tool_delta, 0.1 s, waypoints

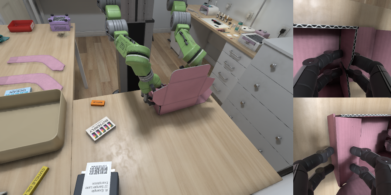R 88 500 489, 38 92 12, 85 -40 34, 28, tips 19 -22 147, 18 22 146, -18 22 146, -18 -24 146. L 273 539 579, 21 97 14, 90 -24 37, 0, tips 18 8 147, 18 -4 145, -18 -5 140, -18 9 142. Base. Camera 566, 6 71 70, 100 -8 0

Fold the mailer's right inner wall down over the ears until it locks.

R500500501510495500496t500501499i500498498m500497498r500501500 L501498504505500500500t500477486i500529481m500509496r500488494 B500500500
